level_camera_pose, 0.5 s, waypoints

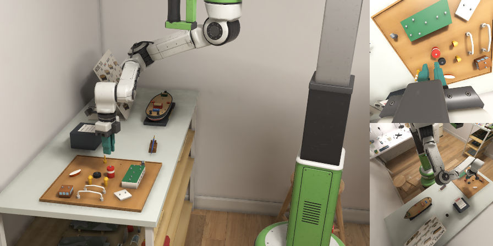R -271 739 1492, 0 100 1, -36 1 -93, 17. Base. Camera 1692, 1 39 92, 100 -2 0
R432685623500600501464501407017 B500500500

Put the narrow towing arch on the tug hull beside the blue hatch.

R425689594500600500483500401017
